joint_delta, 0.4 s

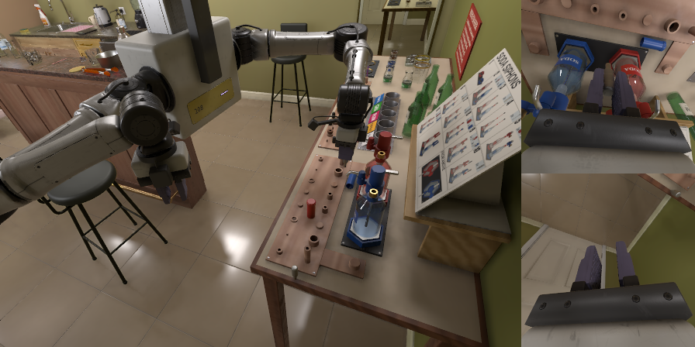R joints 76 85 -57 140 -76 103 -78, 300 -361 365, 0 0 -100, 72 70 0, 23. L joints 89 29 -97 102 88 -83 83, 506 86 233, 0 0 -100, -16 99 0, 15. Torso joints 454. Base. Camera 712 -587 751, -48 60 -65, 83 55 -10

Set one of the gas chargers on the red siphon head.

R502499502499503503501500 L550497522372558455372498 T498 B500500500
